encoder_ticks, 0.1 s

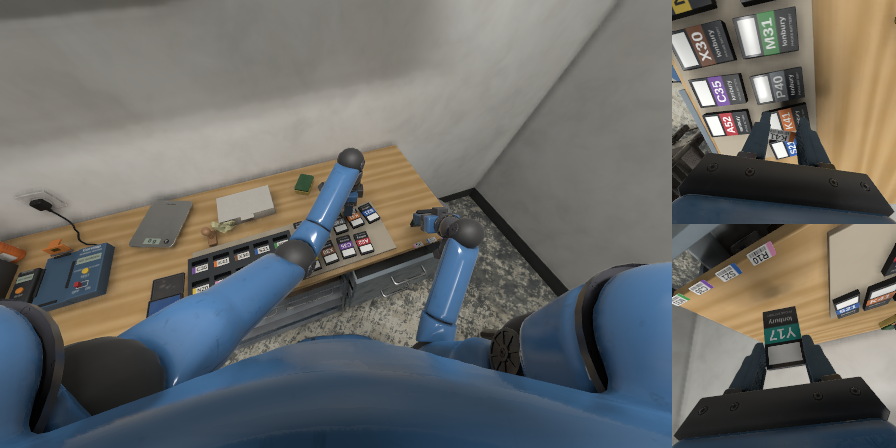R joints 24 -3 126 18 -81 -21, 514 -330 132, 70 3 -71, -3 100 1, 51. L joints -30 43 63 0 -105 -63, 592 -75 98, 0 0 -100, 100 -5 0, 37. Torso joints 652. Base. Camera 100 -4 764, 54 -3 -84, -6 -100 0
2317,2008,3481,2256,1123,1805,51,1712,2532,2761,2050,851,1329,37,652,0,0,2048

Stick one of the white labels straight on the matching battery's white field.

2358,1994,3456,2255,1167,1790,41,1695,2531,2744,2049,869,1113,34,652,0,0,2048
